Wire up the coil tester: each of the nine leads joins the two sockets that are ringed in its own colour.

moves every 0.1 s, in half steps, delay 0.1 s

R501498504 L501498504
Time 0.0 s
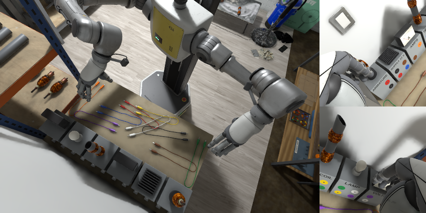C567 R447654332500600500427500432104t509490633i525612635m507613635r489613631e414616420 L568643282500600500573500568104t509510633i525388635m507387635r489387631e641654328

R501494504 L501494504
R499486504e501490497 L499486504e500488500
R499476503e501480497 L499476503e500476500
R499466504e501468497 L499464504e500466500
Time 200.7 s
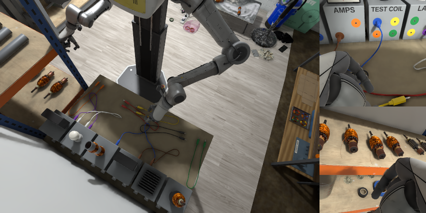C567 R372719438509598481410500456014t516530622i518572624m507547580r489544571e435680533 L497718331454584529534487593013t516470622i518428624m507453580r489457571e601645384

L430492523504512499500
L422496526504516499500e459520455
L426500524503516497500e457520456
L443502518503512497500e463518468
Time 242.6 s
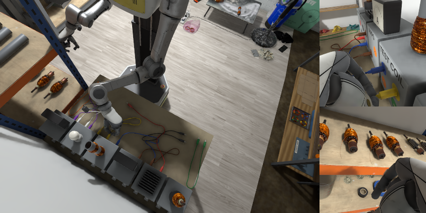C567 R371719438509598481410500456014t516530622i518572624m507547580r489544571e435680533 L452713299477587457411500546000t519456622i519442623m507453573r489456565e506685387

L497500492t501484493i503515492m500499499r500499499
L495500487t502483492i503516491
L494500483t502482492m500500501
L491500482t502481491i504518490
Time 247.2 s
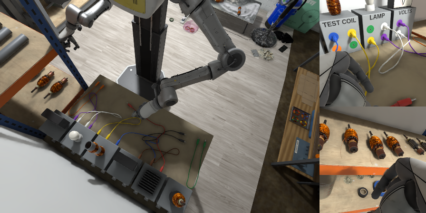C567 R372719438509598481410500456014t516530622i518572624m507547580r489544571e435680533 L484719336459585534565501576013t516470622i518428623m507453580r489457571e595646375

hold
hold
L497496503
hold
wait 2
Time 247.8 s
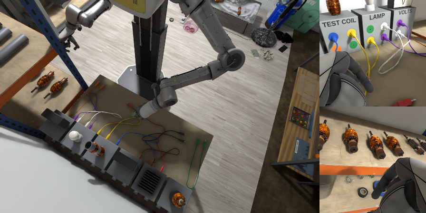C567 R372719438509598481410500456014t516530622i518572624m507547580r489544571e435680533 L483719336459585534565501576013t516470622i518428623m507453580r489457571e594646375

L489502510t500497500i500503500
L478504521500502500500t501495500i501505500
L465508532t500499500i500502500
L458512536500502500500t500493498i501507497m500500499r500500499
L456518539500502500500t500499500i500501500m500501500r499500500
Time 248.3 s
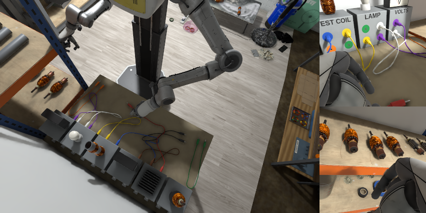C567 R372719438509598481410500456014t516530622i518572624m507547580r489544571e435680533 L480720340459585535565500576008t517467622i518432624m507453580r489457571e592651377

L463524534499502498500t501494499i501505499m500500499r500500499
L476528523t501490497i502509497m500500497r500500497
L489528512t500501501i500499501m500499500r500500501
L498526505i499496502
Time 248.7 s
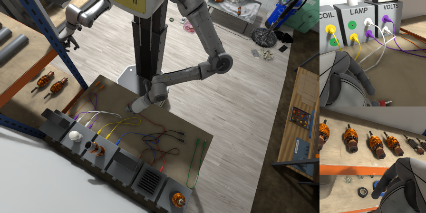C567 R372719438509598481410500456014t516530622i518572624m507547580r489544571e435680533 L472725346460585535566500575000t518461621i519437622m507453579r489456570e587660381

L499522503r500500502
L499512503m500500501
hold
Lt500501500
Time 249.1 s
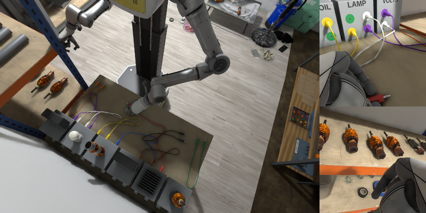C567 R372719438509598481410500456014t516530622i518572624m507547580r489544571e435680533 L472730346460585535566500575005t517465622i519433624m507453580r489457571e585662382

L501500502
hold
Lt500498500i500502500
Lt501495500i501505500
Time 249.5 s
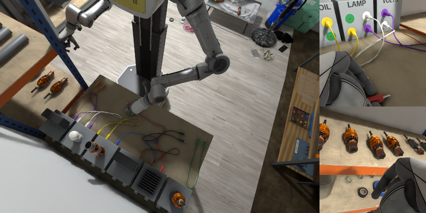C567 R372719438509598481410500456014t516530622i518572624m507547580r489544571e435680533 L472730346460585535566500575006t517465622i519433624m507453580r489457571e585662382

hold
Lt501495500i500505500
Lt500496499i500504498
Lt501488495i502512493m500500497r500500497
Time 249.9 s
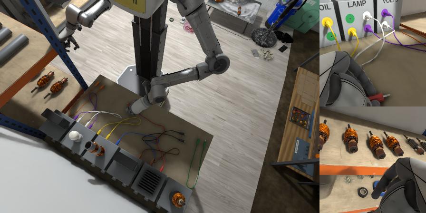C567 R372719438509598481410500456014t516530622i518572624m507547580r489544571e435680533 L472730346460585535566500575001t518462623i519436624m507453580r489457571e585662382

Lt502481491i504519488
Lt502481491m500500496r500500497
Lt501487495i502512494m500500497r500500497
Lt500492497i501507497m500500497r500500497
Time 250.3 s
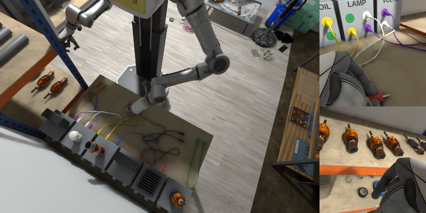C567 R372719438509598481410500456014t516530622i518572624m507547580r489544571e435680533 L472730346460585535566500575000t518460621i519438622m507453576r489457568e585662382

Lt500491497m500500497r500500497
Lt500491497m500500497r500499497
Lt500491497m500500497r500499497
L501496502t500491497m500500497r500499497
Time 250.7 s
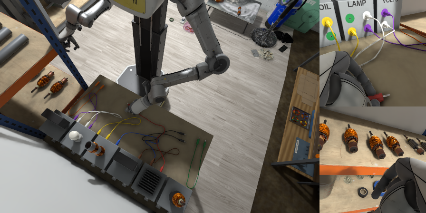C567 R372719438509598481410500456014t516530622i518572624m507547580r489544571e435680533 L472730346460585535566500575000t518461622i519438623m507453573r489456564e585662382

L504482499t500491497m500500497r500499497
L509468495t500491497m500500497
L515454488500498500500t500491497m500499498r500499499e520466480
L519446481500494500500t500491497m500499498r500499499
